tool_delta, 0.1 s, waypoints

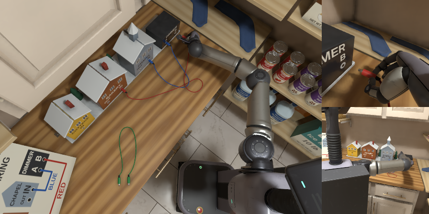R 174 944 706, -41 82 40, 61 -8 79, 1, tips 14 28 90, 15 47 91, 6 37 53, -9 37 47. Base. Camera 989, 4 95 32, 100 -5 0

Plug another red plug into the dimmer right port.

R503500521497500503499t502507497i502493496m500500500r500499501 B500500500
